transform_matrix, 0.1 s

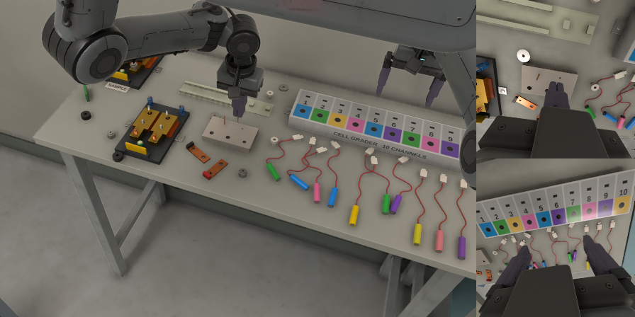R 367 -154 185, 0 0 -100, 0 -100 0, 94. L 296 197 78, 1 0 -100, 0 -100 0, 0. Base. Camera -435 -39 819, 61 20 -77, 33 -94 2
right matrix: 1.000 0.000 0.000 0.367 0.000 -1.000 0.000 -0.154 0.000 0.000 -1.000 0.185; gripper: 0.094
left matrix: 1.000 -0.004 0.006 0.296 -0.004 -1.000 0.000 0.197 0.006 0.000 -1.000 0.078; gripper: 0.000
base: 0.000 0.000 0.000

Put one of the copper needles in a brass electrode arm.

left matrix: 1.000 -0.004 0.004 0.273 -0.004 -1.000 0.001 0.235 0.004 -0.001 -1.000 0.094
